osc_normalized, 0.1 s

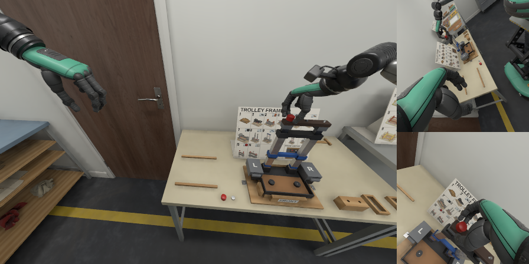R 547 -285 1123, -1 0 -100, 98 21 -1, 30, tips 15 24 124, 23 70 125, 6 69 125, -10 40 66, -22 39 59. L 407 334 1212, 0 0 -100, -17 99 0, 38, tips 15 -20 125, 24 -73 125, 7 -74 126, -10 -40 66, -21 -39 60. Base. Head 5 35. Camera 116 7 1374, 78 7 -62, 9 -100 -1

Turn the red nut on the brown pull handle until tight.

[0.002, -0.002, 0.001, 0.000, 0.001, 0.326, 0.37, 0.000, 0.000, 0.000, 0.000, 0.000, 0.000, 0.000, 0.000, 0.000, 0.000, 0.000, 0.000, 0.000, 0.000, 0.000, 0.000, 0.000, 0.000, 0.000, 0.000, 0.000, 0.20, 0.000, 0.000, 0.000, 0.000, 0.000, 0.000, 0.000, 0.000, 0.000, 0.000, 0.000, 0.000, 0.000, 0.000, 0.000, 0.000, 0.000, 0.000, 0.000, 0.000]
